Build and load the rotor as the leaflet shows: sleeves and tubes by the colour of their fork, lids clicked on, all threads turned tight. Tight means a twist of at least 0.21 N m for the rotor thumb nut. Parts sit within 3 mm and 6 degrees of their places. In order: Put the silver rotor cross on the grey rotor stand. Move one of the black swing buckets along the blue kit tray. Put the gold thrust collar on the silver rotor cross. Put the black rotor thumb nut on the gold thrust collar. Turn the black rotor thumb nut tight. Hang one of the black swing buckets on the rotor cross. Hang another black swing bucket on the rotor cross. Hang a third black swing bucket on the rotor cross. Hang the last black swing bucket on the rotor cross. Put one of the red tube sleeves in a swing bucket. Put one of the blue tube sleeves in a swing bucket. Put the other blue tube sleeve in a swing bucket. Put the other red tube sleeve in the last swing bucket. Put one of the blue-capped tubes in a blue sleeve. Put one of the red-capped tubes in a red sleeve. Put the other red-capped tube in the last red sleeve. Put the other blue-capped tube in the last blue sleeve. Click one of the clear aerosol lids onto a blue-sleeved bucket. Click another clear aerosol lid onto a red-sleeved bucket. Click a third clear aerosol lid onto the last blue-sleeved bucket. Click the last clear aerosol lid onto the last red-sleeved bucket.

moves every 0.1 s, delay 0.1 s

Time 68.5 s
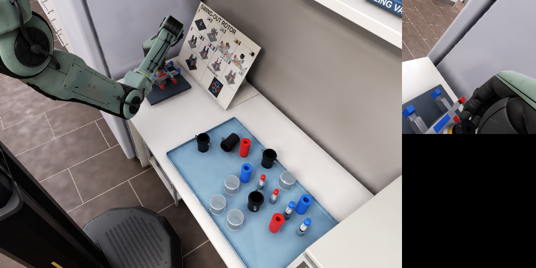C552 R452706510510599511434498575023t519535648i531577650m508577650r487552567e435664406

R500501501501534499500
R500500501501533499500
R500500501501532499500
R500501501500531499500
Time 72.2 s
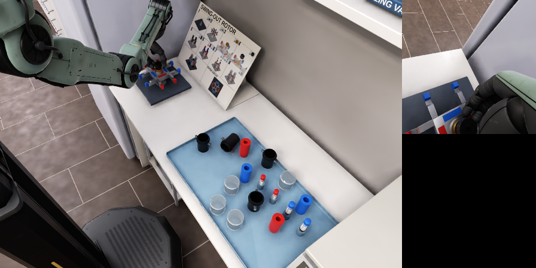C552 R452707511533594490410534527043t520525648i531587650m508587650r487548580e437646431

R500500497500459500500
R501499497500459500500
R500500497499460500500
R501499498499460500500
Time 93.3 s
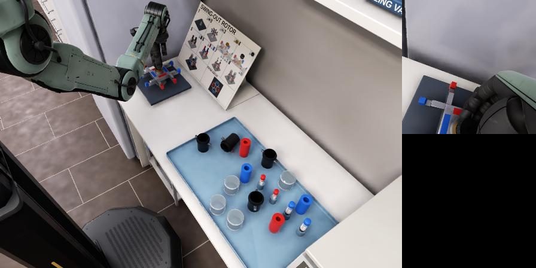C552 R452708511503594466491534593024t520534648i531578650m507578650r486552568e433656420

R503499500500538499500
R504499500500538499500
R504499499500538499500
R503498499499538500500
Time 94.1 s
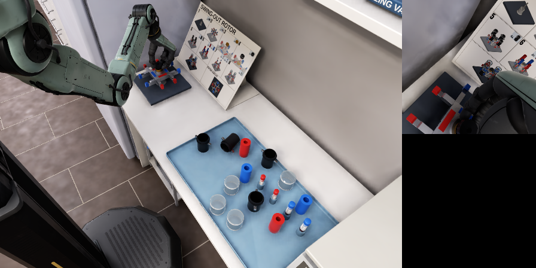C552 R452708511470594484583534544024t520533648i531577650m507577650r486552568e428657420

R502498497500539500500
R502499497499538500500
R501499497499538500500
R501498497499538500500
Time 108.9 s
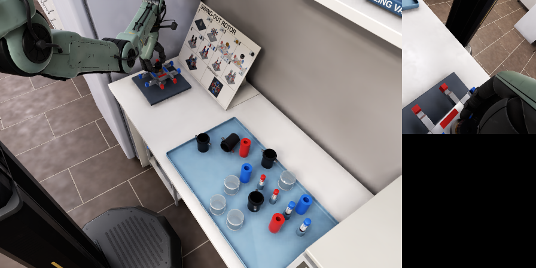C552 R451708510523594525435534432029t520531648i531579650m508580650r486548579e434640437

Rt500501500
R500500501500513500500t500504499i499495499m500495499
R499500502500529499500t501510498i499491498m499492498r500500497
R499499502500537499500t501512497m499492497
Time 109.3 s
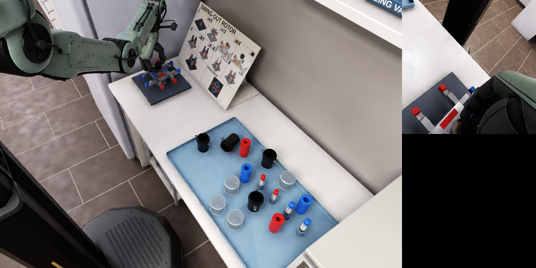C552 R452708510527594521426534442027t519533648i531578650m509580650r486548579e435641437

R499499503500540500500t502513497i499492498m499492497r500500496
R500499503501542501500t502514496i499491497m500492497r500500497
R500499503501541500500t502515496m500491497r500500497
R501499503501541500500i499490497r500500497
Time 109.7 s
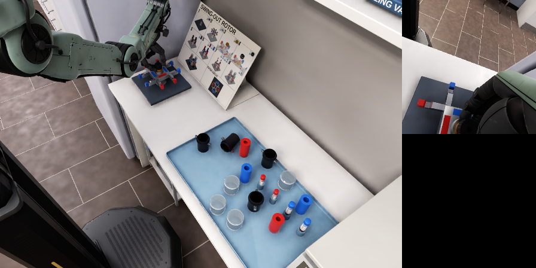C552 R451708510534594501406534496024t520534648i531577650m508579650r487549574e437644433

R501499503501541500500r500501497
R502499503501540500500r500501497
R502499503500540499500
R502499502500540499500t500514496i498491498m500492497r500501497
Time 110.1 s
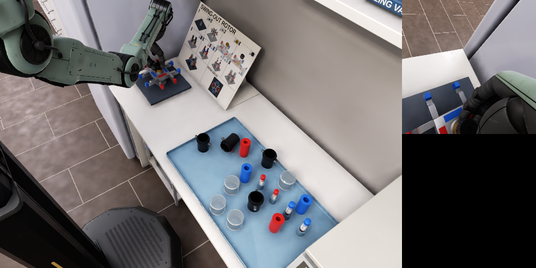C552 R451708511528594481422534552024t520534648i532577650m508578650r486550570e436650427

R503499502501539500500t500515496
R503499502501538500500r500501498
R503499501500538499500r500502499
R503499501500538499500m499492497
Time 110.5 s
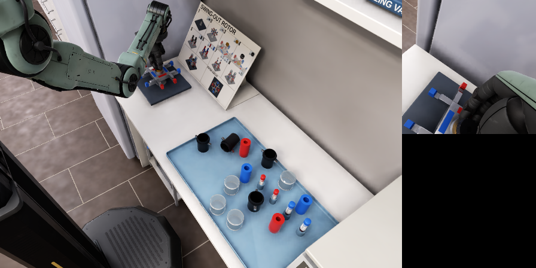C552 R451708511512594468465534587024t520534648i531577650m509578650r486551568e434654422

R503499501500538499500
R504499500500538500500
R504499500500538500500
R503499500499538499500
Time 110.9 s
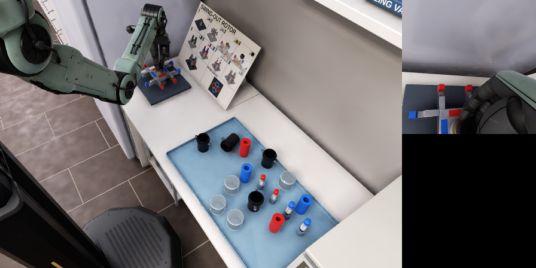C552 R452708511492594467520534592024t520534648i531577650m508578650r486552567e431657419

R503499499499538499500
R503499499500538499500
R503499499499538500500
R503499498499538500500
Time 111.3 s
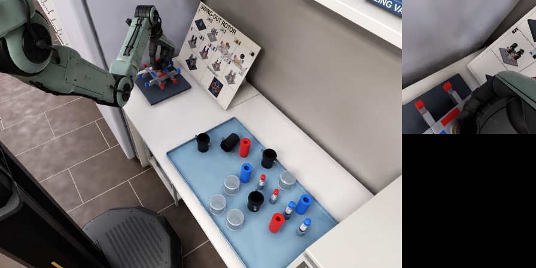C552 R452708511475594477568534565024t519534648i531576650m508578650r486552567e429658419

R503499498499538499500
R502498497499538500500
R502498497499538500500
R502499497499538500500
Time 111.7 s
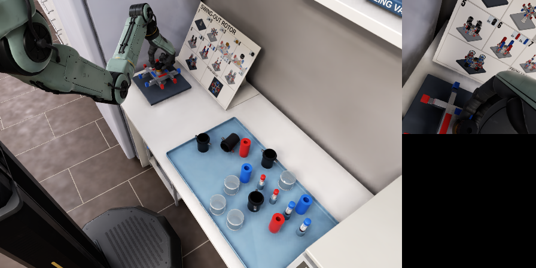C552 R452708511466594495592534516024t519533648i531576650m508578650r486552567e427656421

R501499497499538500500
R500498497499538500500
R500499497499538500500
R500499498499528500500t503516495
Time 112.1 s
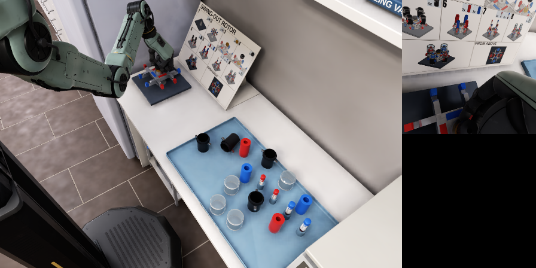C552 R452708511469594515586534462024t518533648i531576650m508578650r486552567e427653426

R500498498499512501500
R501498499499503501500
hold
hold
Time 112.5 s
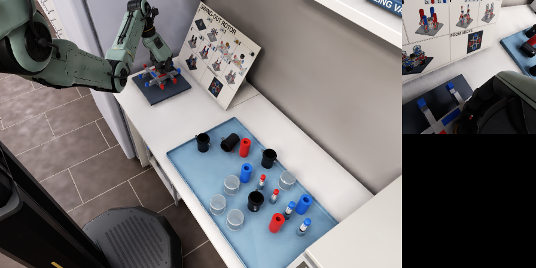C552 R452708511472594520577534447024t518533648i531576650m508578650r486552567e427651428

hold
Rt502511497i499495498m500495498
Rt501503500i500499500m500499500
Rt500499500i500501500m500501500
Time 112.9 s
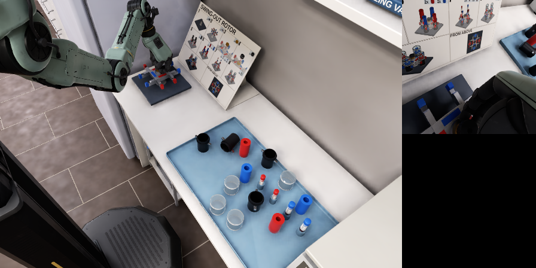C552 R452708511472594520577534447025t518533648i531576650m508578650r486552567e427651428

R500498499500496500500
R500499500499482500500i500501500m500501500
R501500501499468501500t500500499i500501500m500501500
R501500502500463501500t500497500i500504500m500504500
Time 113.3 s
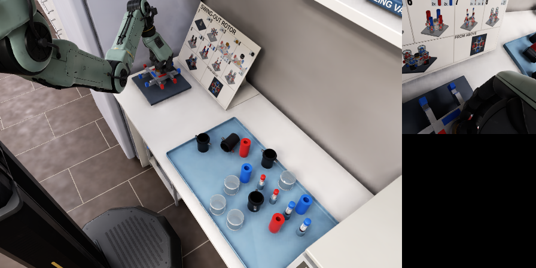C552 R452708511469594513586534462029t518531648i531578650m508580650r486552567e427653426

R500500501500462500500t500493500i500509499m500508499r500498504
R500501501500461499500t501493501i500508500m500506500r500497508
R499501502501461499500t501497500i500504500m500503500r500497508
R498500501501461497500t501501500r500499506
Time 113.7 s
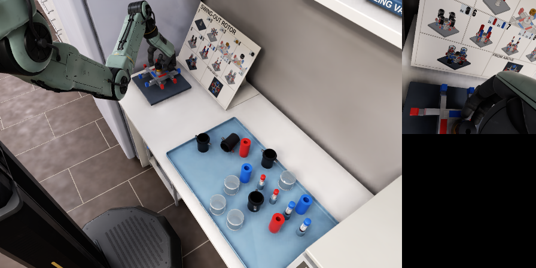C552 R452708511466594496594534510042t519524648i531586650m508587650r487550572e427656422

R498499501502461496500r500499504
R498500500503462496500r500500503
R498500500504463497500
R498500500504463498500r500500501
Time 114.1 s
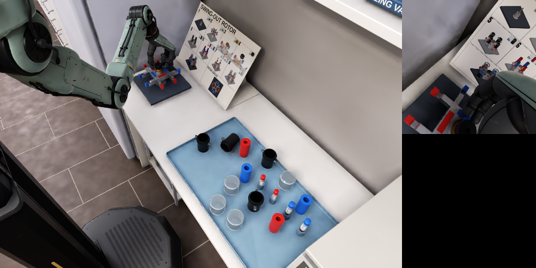C552 R452708511479596481573528562042t520525648i531587650m508587650r487548579e427660416

R498500500504464498500
R498500499504465498500
R499500499504465499500
R499499499504465500500
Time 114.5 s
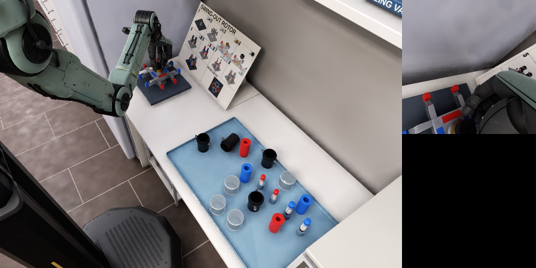C552 R452708511494598479529522593042t520525648i531587650m508587650r487548579e429662412

R499499499504465501500
R500500499505466501500
R500500498504466502500
R500500498504465502500
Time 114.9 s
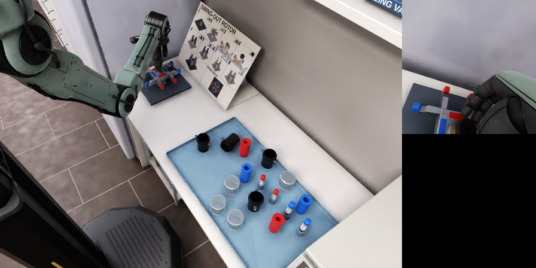C552 R452708510505599486470514594042t520525648i531587650m508587650r487548579e435661412

R501500499504465502500
R501500499503464503500
R501499500502463504500
R501499500502465504500
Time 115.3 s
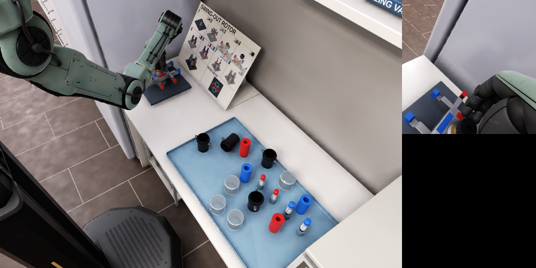C552 R452708510506600495424508565042t520525648i531587650m508587650r487548579e442654420

R501499499501471504500
R501499499501475503500
R501500500501477502500
R501500500500478502500
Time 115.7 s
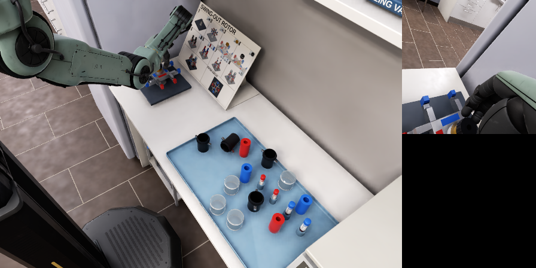C552 R452708510502600500403502526042t520525648i531587650m508587650r487548579e447642431

R501499500500485502500
R500499500
R500500499500499500500
hold
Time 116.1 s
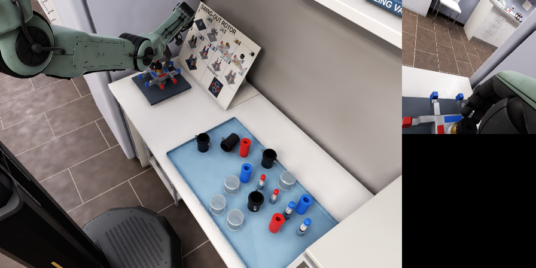C552 R452708510500600500400500508042t520525648i531587650m508587650r487548579e449636436

hold
Ri500499500m500499500
R500500501500501500500t500504500i500495500m500495500
hold
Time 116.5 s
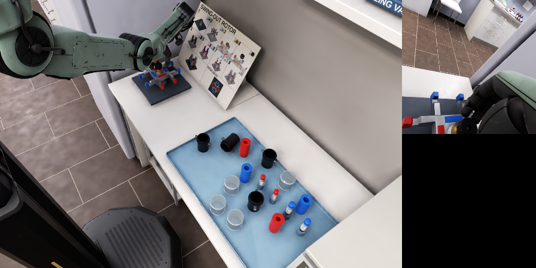C552 R452707511500600500400500508039t520526648i531585650m508585650r487548579e449636436

Rt500504500i500495500m500495500
R500500499500501500500t500503500i500495500m500495500
Rt500503500i500495500m500495500
Rt500503500i499500500m500498500
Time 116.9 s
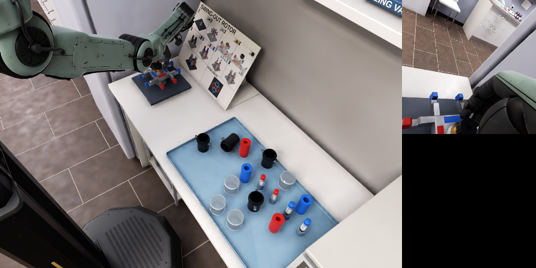C552 R452707510500600500400500509029t520531648i531579650m508579650r487548579e449637435

Rt500503501m500501500
Rt500504500
R501500500500503500500t500504500
R500500500500512500500t499505500
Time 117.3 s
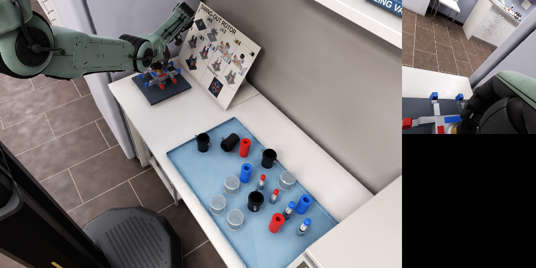C552 R452707510500600500401500511027t520535649i530581650m508581650r487548579e448638435

R500500500500521500500t499500500i500498500m500499500
R500500499500525500500t501510497i500493498m500493498r500500499
R499500499500527500500t503522493i499487497m500488496r500500496
R499500500500531500500t504529489i498484495m500485494
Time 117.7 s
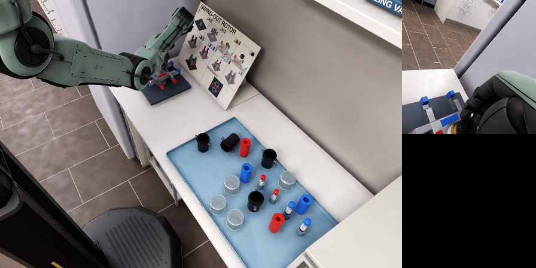C552 R452707510500600500409500541024t519537648i531580650m508579650r487548579e446647427

R500500500500535500500r500500496
R500500500501536500500t505529489i497485495m499486494r500500497
R499500500501536500500r500500497
R499500501500536500500t505526491i498486496m499487495r500501497
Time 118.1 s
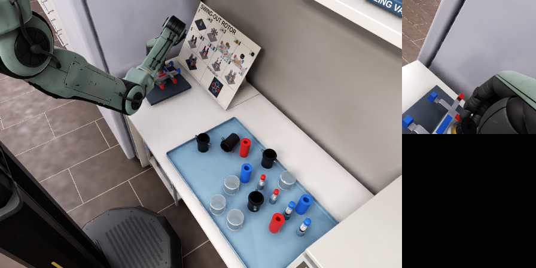C552 R452708510500600500448500586022t519537648i531578650m508578650r487548573e437662409

R500500501500535500500t505529489i498485495m499486494r500501497
R500500501500533499500r500501497
R500500501500532499500t505529489r500501497
R500500501500531499500m500487495
